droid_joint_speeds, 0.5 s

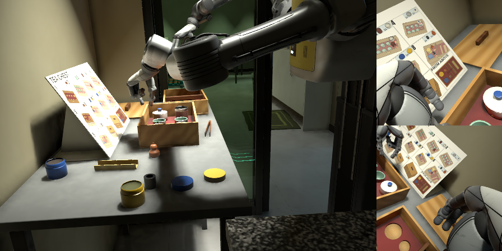R joints 25 120 -35 122 121 -32 -10, 492 -493 254, -1 6 -100, 91 41 2, 55, tips 13 16 134, 26 87 136, 6 87 135, -11 43 71. L joints 70 28 -73 101 45 -58 70, 642 -124 127, -9 -23 -97, -88 48 -3, 12, tips 15 -31 134, 16 -70 136, 7 -47 76, -11 -44 71. Torso joints 706. Base. Camera 489 986 372, 0 -95 -30, -100 1 -5

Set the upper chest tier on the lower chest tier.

[0.12, -0.38, -0.03, -0.41, 0.42, -0.55, -0.99, 0.68, 0.001, 0.009, 0.000, 0.000, -0.017, 0.000, 0.000, -0.017, 0.000, 0.000, 0.000, 0.000, -0.01, 0.47, 0.00, 0.16, 0.10, 0.09, -0.28, 0.89, 0.000, 0.000, 0.000, 0.000, 0.000, 0.000, 0.000, 0.000, 0.005, 0.000, 0.000, 0.000, -0.001, 0.000, 0.000, 0.000]
